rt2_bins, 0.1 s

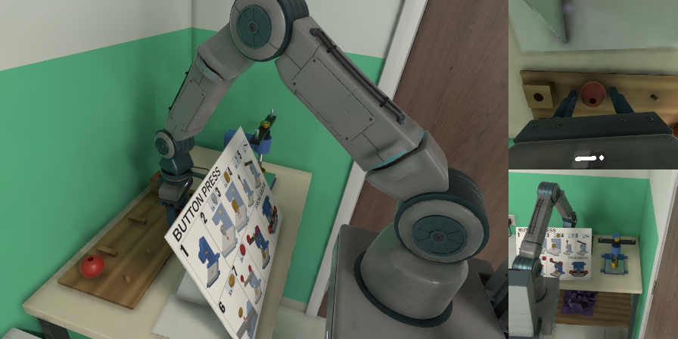R 571 -139 35, 0 -1 -100, -12 99 -1, 62. Base. Camera 256 434 594, 18 -83 -52, -96 -27 11

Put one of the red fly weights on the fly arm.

0 128 128 128 128 128 128 203 128 128 128
